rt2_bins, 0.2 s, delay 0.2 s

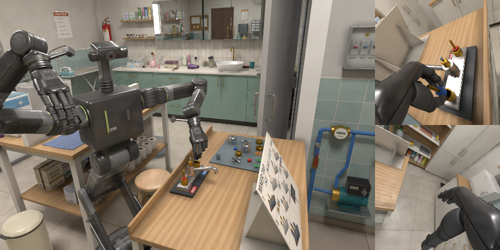R 368 -342 465, 0 0 -100, 100 0 0, 96, tips 15 -12 123, 21 106 124, 4 106 125, -13 107 122, -28 104 102. L 369 214 101, 5 -3 -100, -85 52 -6, 16, tips 15 -30 124, 24 -61 125, 6 -61 125, -10 -40 63, -22 -40 57. Base. Camera 1116 -592 703, -65 66 -37, 72 69 -4

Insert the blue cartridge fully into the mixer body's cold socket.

0 128 128 128 128 128 128 0 128 128 128 128 128 128 128 128 128 128 128 128 128 128 128 128 128 122 126 129 128 253 128 129 128 128 128 128 128 127 128 128 127 127 128 128 128 128 128 128
